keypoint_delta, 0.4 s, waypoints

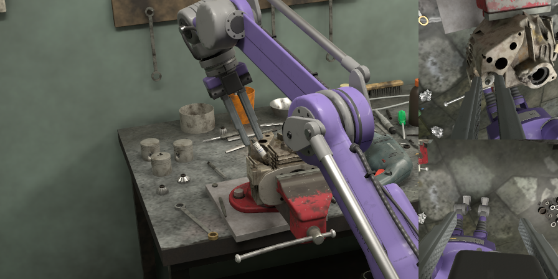R 423 299 1158, 0 100 0, 97 0 25, 80. L 46 521 1229, 34 93 -14, 92 -30 25, 15. Camera 1576, -3 39 92, 100 7 0

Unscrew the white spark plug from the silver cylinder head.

R500500500 L500499500490499477506500524
